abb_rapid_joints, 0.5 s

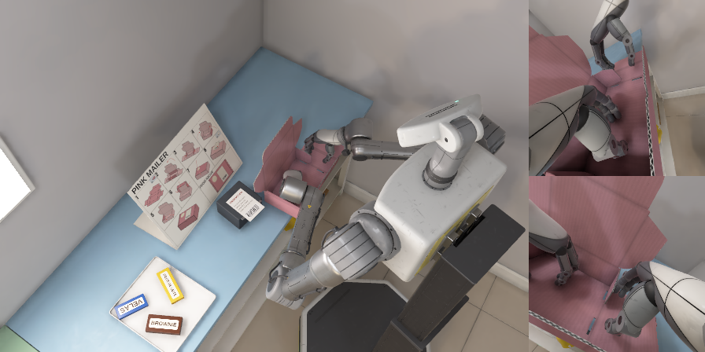R joints 5 32 -38 104 16 -46 33, 538 -186 831, 3 20 -98, 96 27 8, 50, tips 13 18 134, 24 84 135, 7 83 135, -11 84 131. L joints 16 15 -56 94 10 -54 18, 495 -31 798, 0 0 -100, -71 71 0, 43, tips 14 -21 133, 24 -80 135, 6 -81 134, -12 -84 131. Torso joints 890. Base. Camera -158 733 2527, 38 -36 -85, -68 -74 1
T_ROB_R: MoveAbsJ [5.3,32.2,-37.8,104.1,16.3,-45.8,33.3], vmax, fine, tool0;
T_ROB_R: g_MoveTo 49.5;
T_ROB_R: Set_thumb [13.2,17.9,134.1];
T_ROB_R: Set_index [24.2,83.7,135.3];
T_ROB_R: Set_middle [6.9,83.5,135.2];
T_ROB_R: Set_ring [-11.1,84.0,131.3];
T_ROB_L: MoveAbsJ [15.9,14.7,-56.1,93.9,10.5,-54.0,18.0], vmax, fine, tool0;
T_ROB_L: g_MoveTo 42.8;
T_ROB_L: Set_thumb [13.9,-21.5,133.4];
T_ROB_L: Set_index [24.5,-80.4,134.8];
T_ROB_L: Set_middle [6.0,-80.6,134.5];
T_ROB_L: Set_ring [-11.8,-83.8,131.0];
Set_torso [890.2];
Set_base [0.0,0.0,0.0];

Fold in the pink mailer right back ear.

T_ROB_R: MoveAbsJ [-3.7,14.0,-30.6,94.9,-8.4,-25.7,35.0], vmax, fine, tool0;
T_ROB_R: g_MoveTo 49.0;
T_ROB_R: Set_thumb [13.4,17.8,134.1];
T_ROB_R: Set_index [24.2,82.6,135.2];
T_ROB_R: Set_middle [6.9,83.9,135.1];
T_ROB_R: Set_ring [-11.1,83.9,131.3];
T_ROB_L: MoveAbsJ [15.6,14.4,-56.3,92.4,10.1,-52.9,17.9], vmax, fine, tool0;
T_ROB_L: g_MoveTo 45.9;
T_ROB_L: Set_thumb [12.8,-21.0,133.6];
T_ROB_L: Set_index [24.5,-82.5,135.7];
T_ROB_L: Set_middle [6.0,-82.8,135.5];
